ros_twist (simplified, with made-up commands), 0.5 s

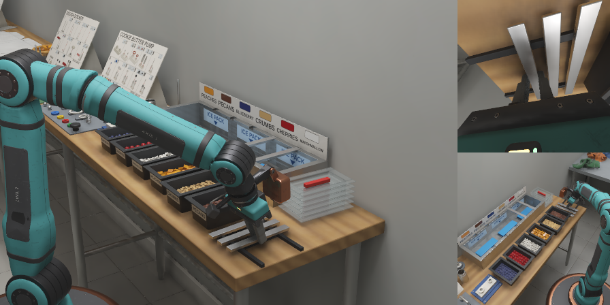R 645 156 22, 16 30 -94, -88 48 0, 19. Camera 1153 -1058 782, -40 83 -38, 90 43 -1

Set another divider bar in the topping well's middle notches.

twist: {linear: {x: -0.042, y: 0.063, z: 0.145}, angular: {x: 0.00, y: 0.00, z: 0.00}}
gripper: {position: 0.010}
